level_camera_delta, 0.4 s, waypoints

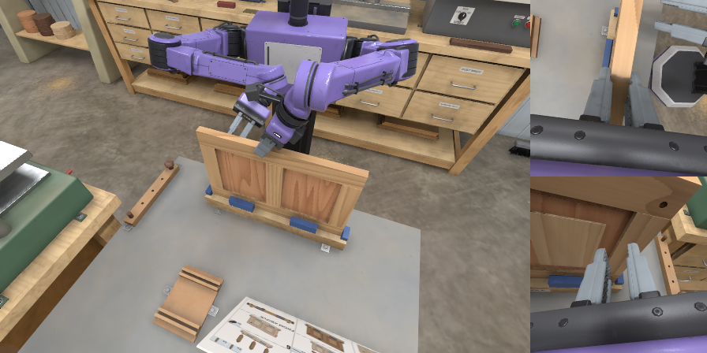R -92 507 548, -53 46 -71, -83 -47 30, 23. L -8 442 449, -45 88 17, 36 0 93, 20. Base. Camera 752, 0 78 63, 100 1 0

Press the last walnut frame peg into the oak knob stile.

R373535522510545451502 L500500500500500500481 B500500500
